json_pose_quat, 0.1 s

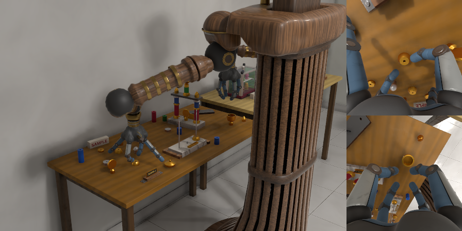R 471 -415 913, 0 0 -100, -88 47 0, 50, tips 0 -35 179, 34 0 179, 0 34 179, -34 0 179. L 529 320 755, -1 0 -100, -34 94 0, 49, tips 0 35 164, 146 0 158, 0 -34 164, -144 0 159. Base. Camera -878 1619 1713, 62 -70 -36, -75 -66 -1
{"right": {"position": [0.471, -0.415, 0.913], "rotation": [0.000, 0.517, -0.856, 0.001], "gripper": 0.050, "thumb": [0.000, -0.035, 0.179], "index": [0.034, 0.000, 0.179], "middle": [0.000, 0.034, 0.179], "ring": [-0.034, 0.000, 0.179]}, "left": {"position": [0.529, 0.320, 0.755], "rotation": [0.003, 0.174, -0.985, 0.000], "gripper": 0.049, "thumb": [0.000, 0.035, 0.164], "index": [0.146, 0.000, 0.158], "middle": [0.000, -0.034, 0.164], "ring": [-0.144, 0.000, 0.159]}, "base": [0.000, 0.000, 0.000]}

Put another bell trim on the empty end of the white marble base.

{"right": {"position": [0.471, -0.414, 0.913], "thumb": [0.000, -0.034, 0.178], "index": [0.035, 0.000, 0.179], "middle": [0.000, 0.035, 0.179], "ring": [-0.035, 0.000, 0.179]}, "left": {"position": [0.529, 0.320, 0.752], "index": [0.145, 0.000, 0.158], "middle": [0.000, -0.035, 0.164], "ring": [-0.147, 0.000, 0.157]}}
